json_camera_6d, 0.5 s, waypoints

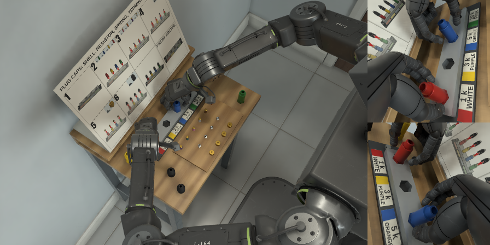R -21 -55 1264, 2 40 92, -99 14 -4, 34, tips 13 16 105, 20 62 105, 6 63 106, -8 34 55, -18 34 48. L -90 40 1227, 4 39 92, 13 91 -39, 34, tips 13 -16 105, 20 -63 105, 6 -63 105, -8 -34 54, -18 -34 48. Base. Camera 1189, -2 -39 -92
{"right": {"position": [-0.021, -0.055, 1.264], "rotation": [0.150, 0.907, -0.394, -0.989, 0.145, -0.042], "gripper": 0.034, "thumb": [0.013, 0.016, 0.105], "index": [0.020, 0.062, 0.105], "middle": [0.006, 0.063, 0.106], "ring": [-0.008, 0.034, 0.055], "little": [-0.018, 0.034, 0.048]}, "left": {"position": [-0.090, 0.040, 1.227], "rotation": [0.991, -0.133, 0.009, 0.126, 0.913, -0.388], "gripper": 0.034, "thumb": [0.013, -0.016, 0.105], "index": [0.020, -0.063, 0.105], "middle": [0.006, -0.063, 0.105], "ring": [-0.008, -0.034, 0.054], "little": [-0.018, -0.034, 0.048]}, "base": [0.000, 0.000, 0.000]}

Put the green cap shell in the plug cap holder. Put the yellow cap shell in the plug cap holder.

{"right": {"position": [0.007, -0.081, 1.217], "rotation": [0.150, 0.907, -0.395, -0.989, 0.145, -0.042], "gripper": 0.034, "thumb": [0.013, 0.016, 0.105], "index": [0.020, 0.062, 0.105], "middle": [0.006, 0.063, 0.105], "ring": [-0.008, 0.033, 0.056], "little": [-0.018, 0.033, 0.050]}, "left": {"position": [-0.113, 0.036, 1.172], "rotation": [0.992, 0.093, -0.080, -0.117, 0.914, -0.388], "gripper": 0.033, "thumb": [0.013, -0.016, 0.105], "index": [0.020, -0.062, 0.105], "middle": [0.005, -0.062, 0.105], "ring": [-0.008, -0.034, 0.055], "little": [-0.017, -0.033, 0.050]}, "base": [0.000, 0.000, -0.001]}
